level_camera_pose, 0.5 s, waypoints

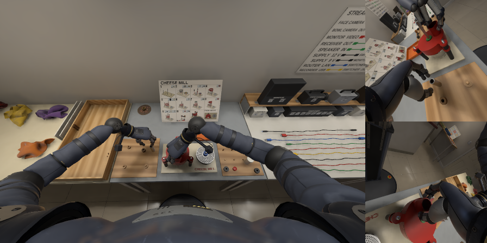R -26 619 227, -5 99 10, -79 1 -61, 42, tips 15 18 125, 24 75 125, 6 75 125, -10 40 64, -22 39 58. L -201 663 319, 0 100 0, -98 0 -18, 29, tips 15 -24 124, 24 -69 125, 7 -69 125, -10 -40 66, -21 -39 60. Base. Head 0 54. Camera 1625, 0 81 58, 100 0 0
R493655307495599510421501439042t500500500i500500500m500500500r500500500l500500500 L450666330500600500402500482029t500500500i500500500m500500500r500500500l500500500 B500500500 E500500

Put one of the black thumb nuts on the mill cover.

R503645306499600500422500437015t501513498i499494499m500493499l501501501 L450666330500600500402500482030r500500501l501500500
